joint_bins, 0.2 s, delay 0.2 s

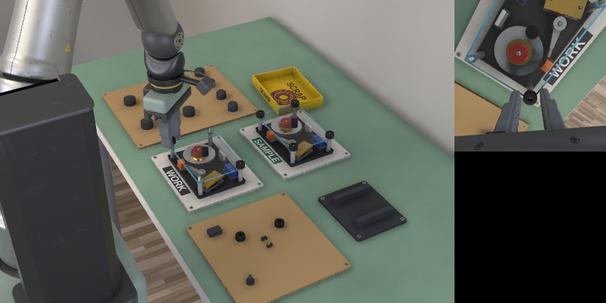R joints 50 27 -3 130 3 23 -96, 268 -309 861, 0 0 -100, -64 77 0, 24. Torso joints 528. Base. Camera -770 94 1657, 71 -36 -60, -46 -89 -2

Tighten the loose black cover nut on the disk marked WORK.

148 129 151 128 100 131 63 57 128 128 128 128
